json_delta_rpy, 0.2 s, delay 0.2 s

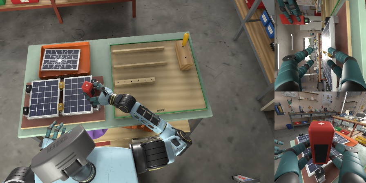R 472 -19 1124, 59 76 -25, 80 -61 3, 34, tips 19 -24 130, 19 26 131, -19 26 131, -19 -25 131. L 359 170 1022, 88 -46 -14, -12 6 -99, 36, tips 19 26 131, 19 -26 131, -19 -26 131, -19 27 131. Base. Camera -77 -137 2145, 44 -10 -89, -22 -98 1

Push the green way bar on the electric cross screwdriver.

{"right": {"position": {"x": 0.2, "y": 0.4, "z": 0.0}, "grip": 0.18}, "left": {"position": {"x": 0.0, "y": 0.4, "z": -0.1}}}
